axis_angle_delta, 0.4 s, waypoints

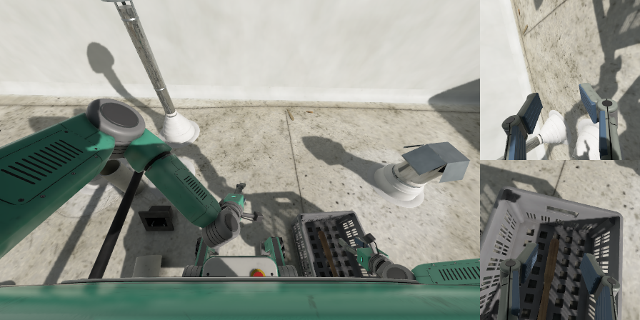R 222 -455 266, 61 3 -79, 5 -100 0, 55. L 363 -11 433, 73 -26 -64, -66 -1 -75, 50. Base. Head 0 54. Camera 113 -3 1002, 58 0 -82, 0 -100 0

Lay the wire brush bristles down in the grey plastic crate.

right position: 0.0 -0.1 -0.1; rotation: 0.46 -0.72 0.52 0.2
left position: 0.0 0.0 0.0; rotation: -0.97 0.23 -0.10 0.1
base: 0.0 0.0 0.0
head: -0.1 0.0
